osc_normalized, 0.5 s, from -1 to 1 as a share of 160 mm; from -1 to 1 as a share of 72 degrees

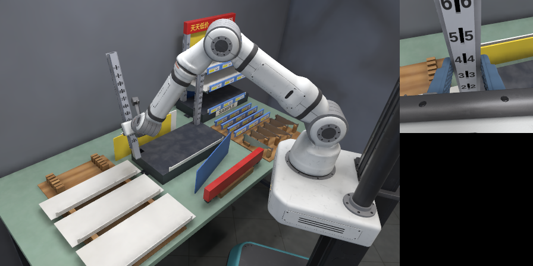R 742 -45 242, 62 -58 -53, -64 -77 9, 38. Base. Camera 247 886 937, 18 -80 -57, -96 -27 8

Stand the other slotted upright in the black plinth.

[-0.018, -0.432, -0.108, -0.022, -0.140, 0.136, 0.49, 0.000, 0.000, 0.000]
